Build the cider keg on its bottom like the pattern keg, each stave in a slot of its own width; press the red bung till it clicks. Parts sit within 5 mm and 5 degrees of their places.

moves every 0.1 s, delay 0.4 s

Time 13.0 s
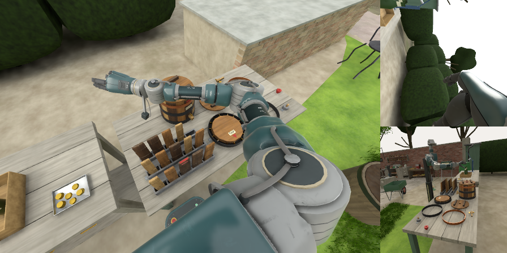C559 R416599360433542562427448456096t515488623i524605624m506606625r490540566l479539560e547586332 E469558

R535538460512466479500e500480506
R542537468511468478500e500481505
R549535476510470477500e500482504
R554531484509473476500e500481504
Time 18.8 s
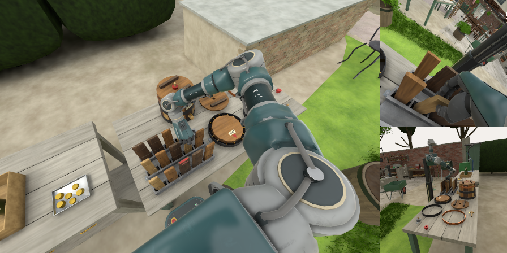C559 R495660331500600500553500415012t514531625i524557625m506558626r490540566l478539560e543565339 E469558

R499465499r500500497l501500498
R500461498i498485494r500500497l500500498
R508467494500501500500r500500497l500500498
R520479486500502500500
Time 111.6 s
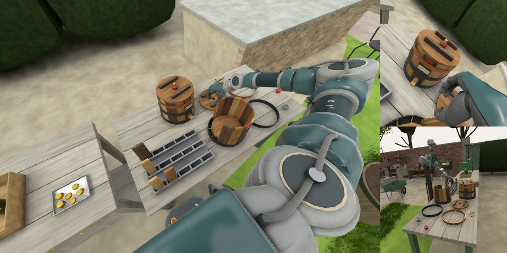C558 R532648389496600500429497570032t515523624i523570626m507570625r490541562l478540555e592557316 E469558

R450500451500469500500
R453500450500469500500r500499501
R455499448500468500500l500499501
R457499447500466500500e470508518
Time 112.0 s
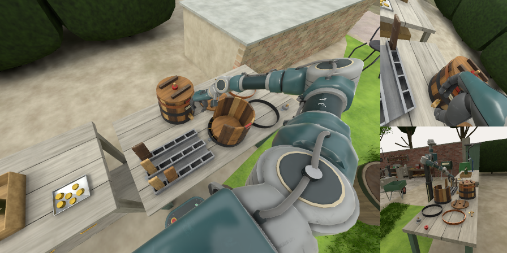C559 R510648372497600498407498536032t515523624i523570626m506570625r490541564l478540557e588559320 E469558

R458499445500464499500e466507519
R459499445500462499500e461508519
R462500444500459500500e456510518
R464500445500458500500e449510517
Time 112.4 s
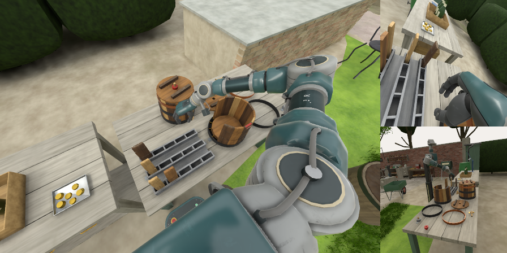C559 R489648349499600498401498485032t515523624i523570626m506570625r490540566l479539559e580561326 E469558

R467500449500457500500e446511514
R470500454500456500500e440509511
R472500460500456500500
R473500466501456501500
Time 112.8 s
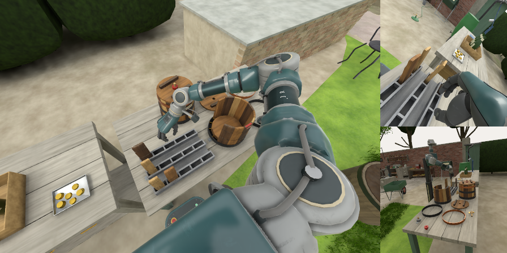C559 R473648326500600498425499434032t515523624i523570626m506570625r490540566l478539559e563564334 E469558

R474500473500456501500e437506497
R474501479500456500500
R473506485500458500500
R474514489500463500500
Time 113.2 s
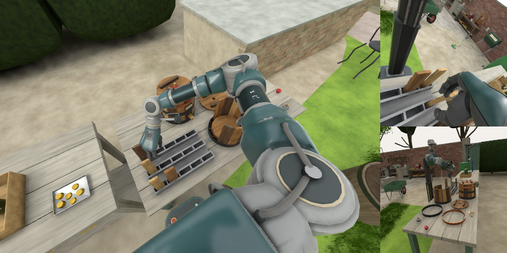C559 R461648308501600499479499402032t515523624i523570626m506570625r490540566l478539559e539567339 E469558

R484524494501477500500e460514483
R494530497501490500500e480514488
R500521500
R501508500
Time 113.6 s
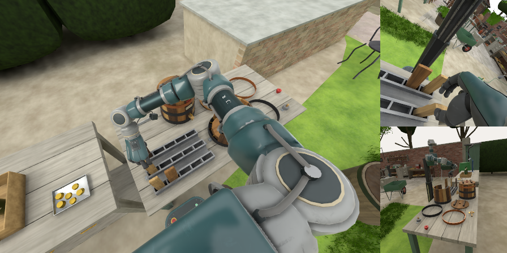C558 R450650300500600499540499408032t515523624i523570626m506570625r490540566l478539559e513570336 E469558

hold
R500500498
hold
hold
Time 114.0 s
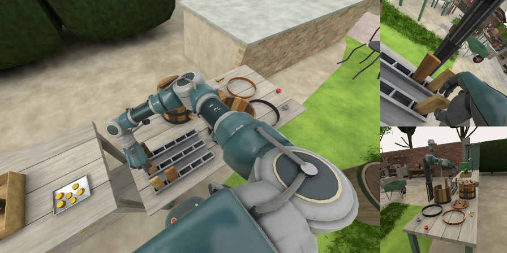C558 R448659300501600500554499416032t515523624i523570626m506570625r490540566l478539559e502576330 E469558

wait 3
Rt500505500i500495500m500495500
hold
Rt500505500i500494500m500495500
Rt500505500i500494500m500495500
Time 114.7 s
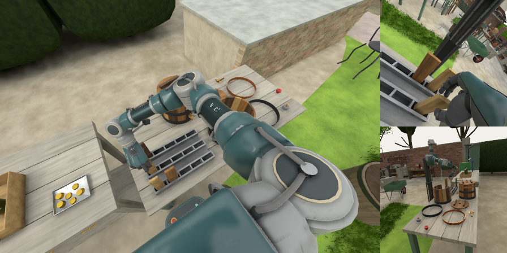C558 R447660300500600500553500415032t515523624i523570626m506570625r490540566l478539559e502576330 E469558

Rt500504500i500494500m500495500
Rt500504500i500494500m500495500
Rt500504500i500494500m500495500
Rt500505500i500494500m500495500
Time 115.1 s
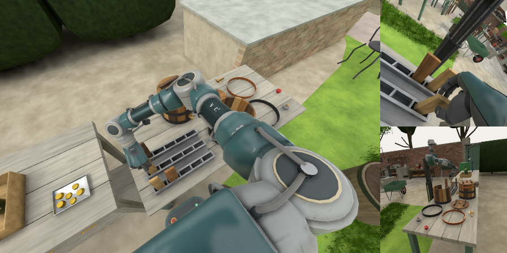C558 R447659300500600500553500415022t515528624i523565626m506565625r490540566l478539559e502576330 E469558

Rt499500500i500499500m500495500
Rt500509497i499495498m500497498r500500499
R500501499t502519493i498492496m500493496r500500497l501501498
Rt503527489i498488495m499490494
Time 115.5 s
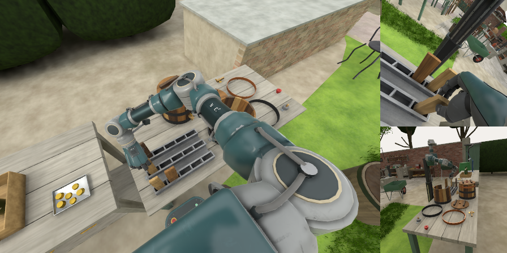C558 R447659300500600500553500415012t515532625i523559626m506559626r490540566l478539559e502576330 E469558

R499492498t503524490r500500497l501501497
R499478498i498487495m499489494r500500497
R500464499500502500500l501500498
R503456501500504500500r500500497l500500498e513475511
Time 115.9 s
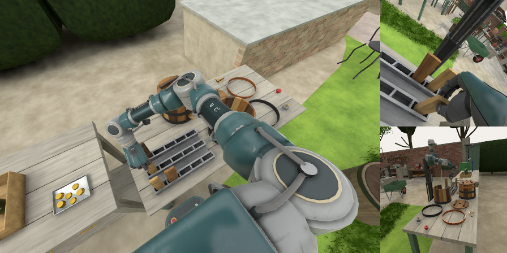C558 R447660300500600500553500415009t515534624i523557625m506557625r490540564l479539558e502576330 E469558

R512464506500512500500e526477514
R526480514500526500500m500489495r500501497l500500498e547487516
R536495522500537500500e566495515
R539499527500540500500r500501498l500501498e572495510
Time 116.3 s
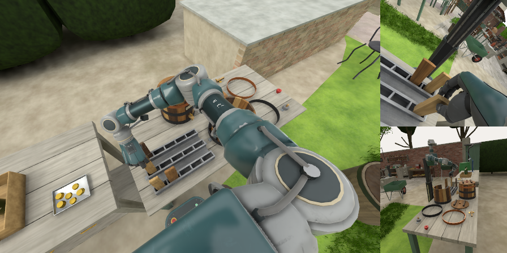C558 R448650300500600500552500414008t515534624i524557625m506557625r490540561l479540556e504572332 E469558

R537500530500540500500e571497503
R535499532499540500500e569495497
R535500535499540500500t503523491r500501499l500501499e565493492
R536499539500540500500
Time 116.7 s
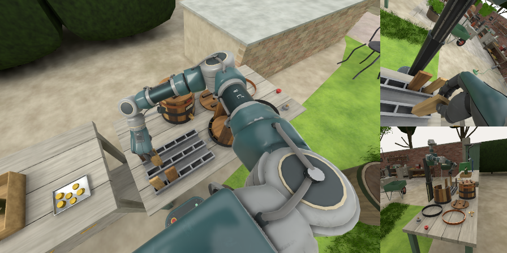C558 R458642307500600500515500401008t515534624i524557625m507557625r490541558l479540553e522565338 E469558

R537499542500540499500
R539499545500540500500r500501499
R540500547500539500500
R540500547501537500500e540492479
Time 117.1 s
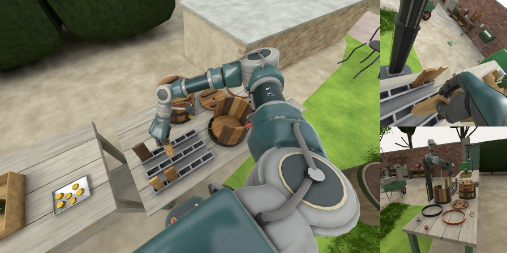C559 R473642322500600499458499409008t515534624i524557625m507557625r490541557l478541552e550563338 E469558

R540499547501536500500
R540498546500534500500
R542499545500533500500
R543499545501532499500
